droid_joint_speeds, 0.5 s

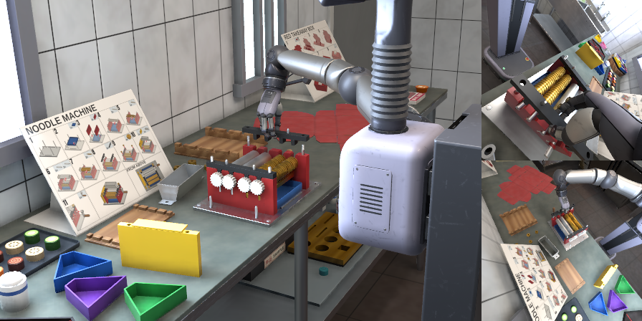R joints 106 52 71 37 -56 -100 -103, 519 -416 159, -1 -23 -97, -1 97 -23, 15, tips 12 26 104, 20 53 105, 6 54 105, -8 36 47. Torso joints 770. Base. Camera -327 1066 714, 51 -79 -35, -85 -53 -3

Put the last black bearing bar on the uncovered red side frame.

[-0.02, 0.00, 0.00, -0.01, 0.02, 0.01, -0.01, 1.00, 0.000, 0.000, 0.000, 0.000, 0.000, 0.000, 0.000, 0.000, 0.000, 0.000, 0.000, 0.000, 0.000, 0.000, 0.000, 0.000]
